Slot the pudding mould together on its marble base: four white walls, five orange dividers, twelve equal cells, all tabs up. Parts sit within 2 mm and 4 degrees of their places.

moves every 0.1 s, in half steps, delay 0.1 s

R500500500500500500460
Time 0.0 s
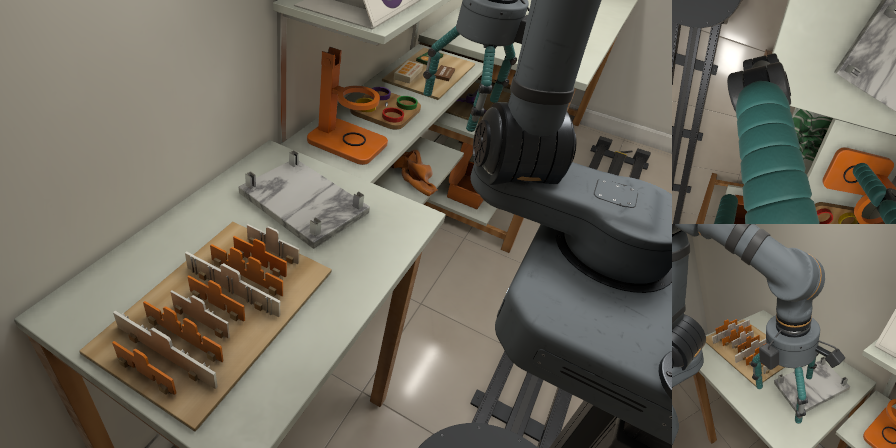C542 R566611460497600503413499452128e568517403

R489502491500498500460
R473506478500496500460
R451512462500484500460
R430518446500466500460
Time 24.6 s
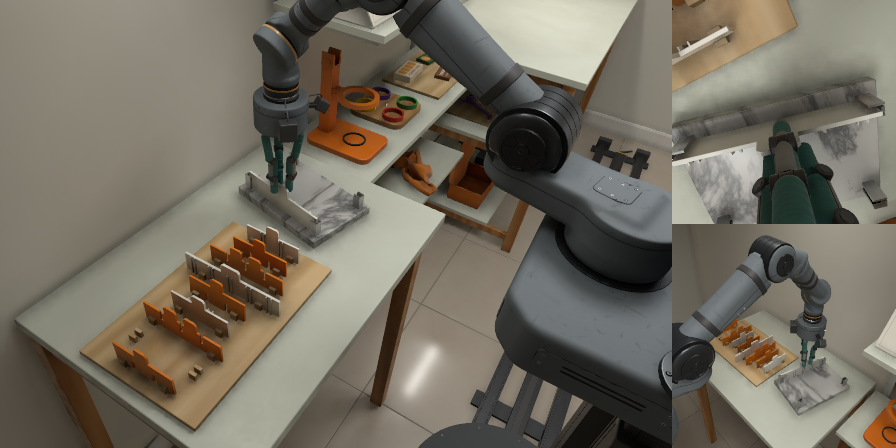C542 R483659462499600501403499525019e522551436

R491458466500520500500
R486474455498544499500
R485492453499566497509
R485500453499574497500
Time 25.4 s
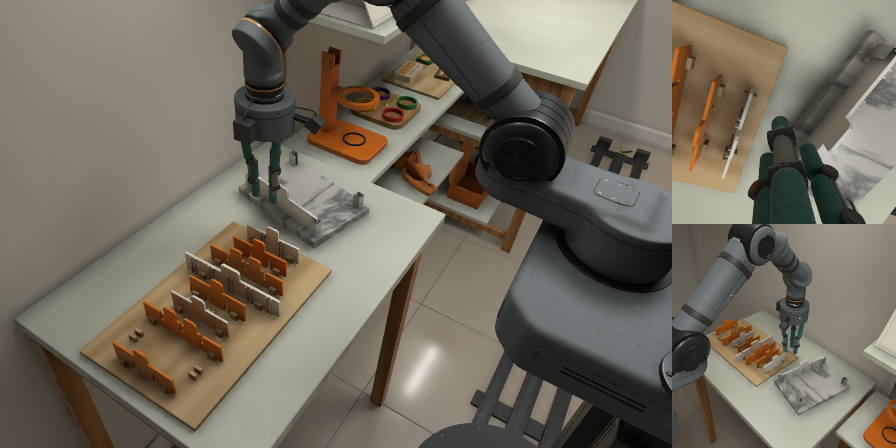C542 R478652444500600501453499588028e520543423

R487500454497576501500e484494462
R487500454500578500500e485494460
R484500450500576500500
R486500451500576500500
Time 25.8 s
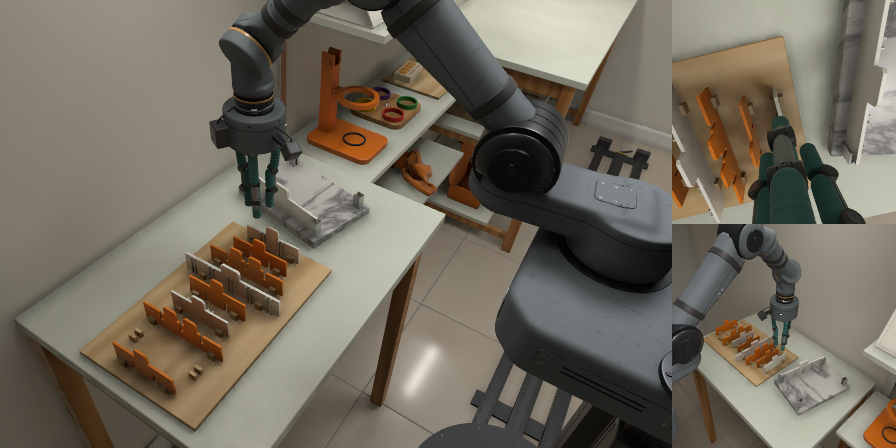C542 R475652434500600500509500600028e516542415

R487500454500578500500
R485500453500578500500
R485500453500576500500
R485500453500576500500
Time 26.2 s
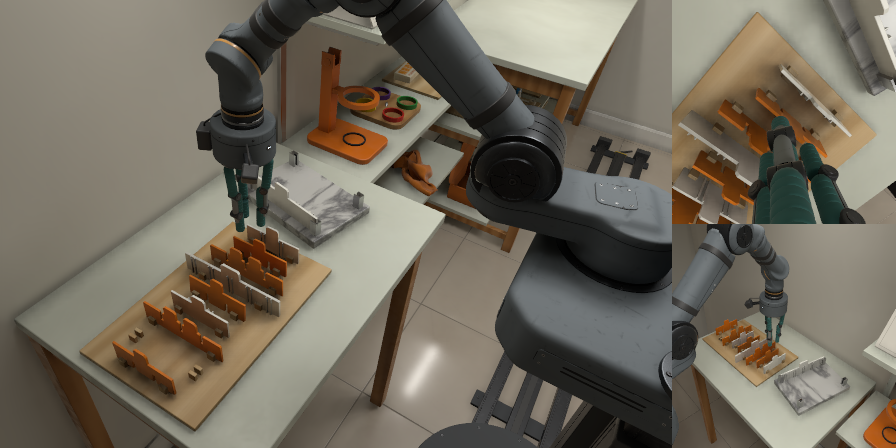C542 R471652423500600500562500578028e514541407

R487500454502576501500
R485500453502578501500
R486500451500576500500
R484506450500566500500
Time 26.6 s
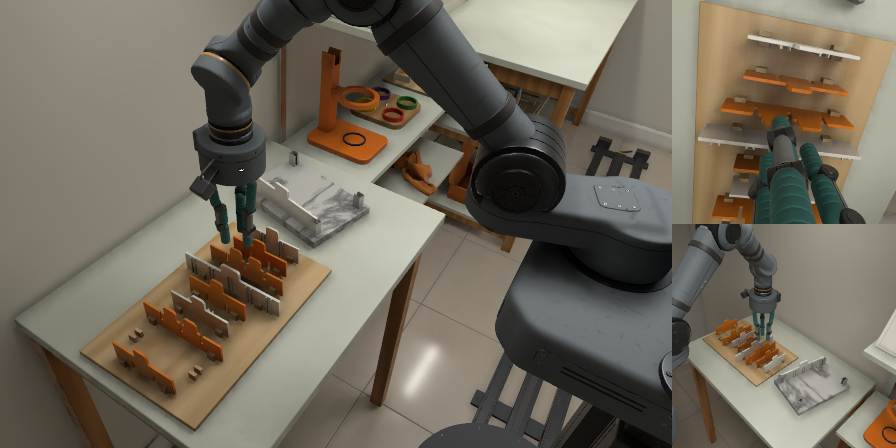C542 R468652413499600500595501531028e512541399

R485514453500554500500
R489522465500532500500
R495524482
R499516497
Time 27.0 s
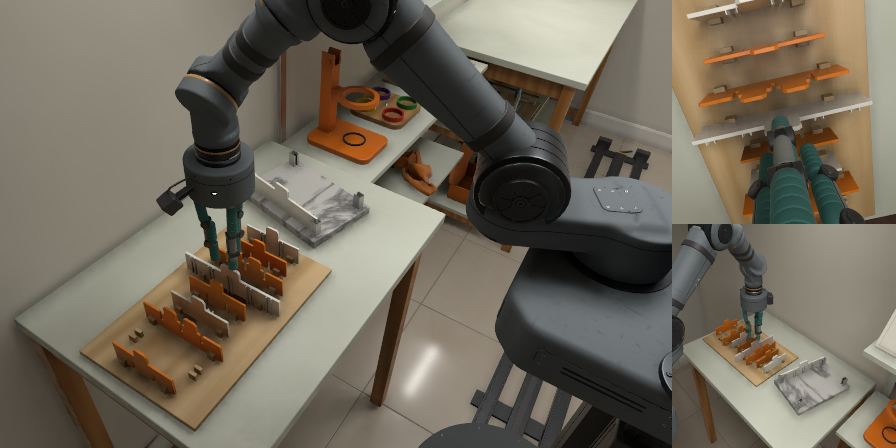C542 R465656404499600501600501499028e509543392

hold
R500500500
hold
hold
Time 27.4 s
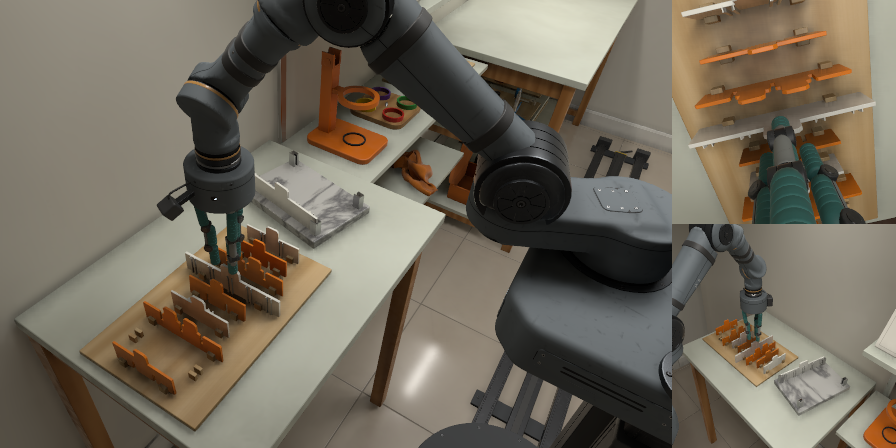C542 R466657404499600500600501499028e508544392

hold
R500510500
R500522500
R500526500
R499524502500502500500
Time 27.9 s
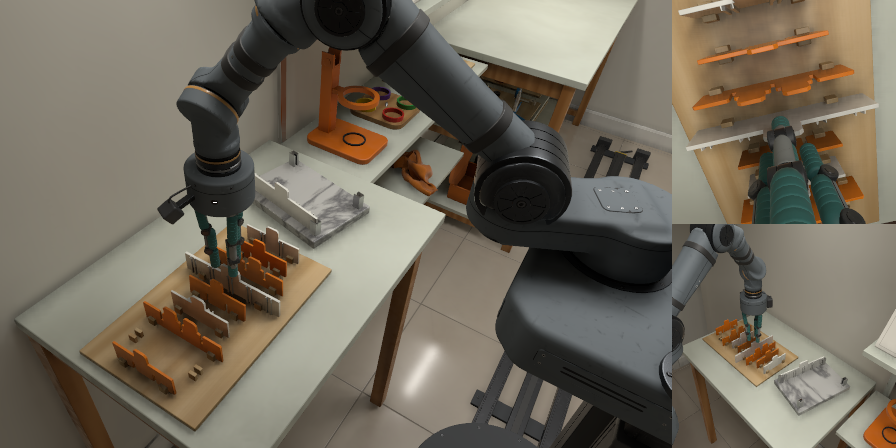C542 R465659404499600500600501499028e507545392

R500522500
R500518500500500500500
R500510500
hold
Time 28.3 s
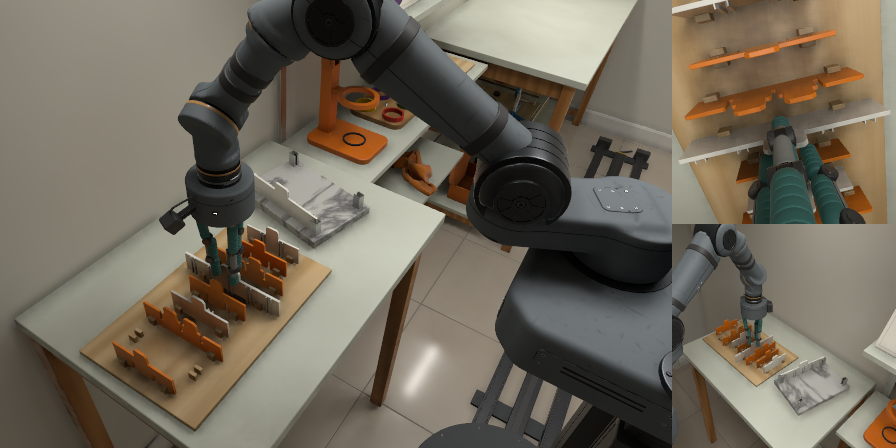C542 R465664404500600500600500498028e505548393

hold
R500500500500500500472
hold
hold
